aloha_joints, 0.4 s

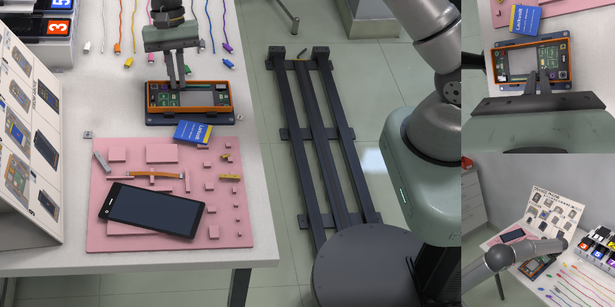R joints 41 49 29 79 0 73 -105, 577 -144 33, -14 42 -89, 99 0 -16, 7. Torso joints 414. Camera 645 898 918, -13 -68 -72, -99 10 8
[0.707, 0.849, 0.513, 1.370, -0.004, 1.274, -1.829, 0.07, 0.414]

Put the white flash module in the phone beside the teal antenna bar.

[0.707, 0.849, 0.513, 1.370, -0.004, 1.273, -1.829, 0.09, 0.414]
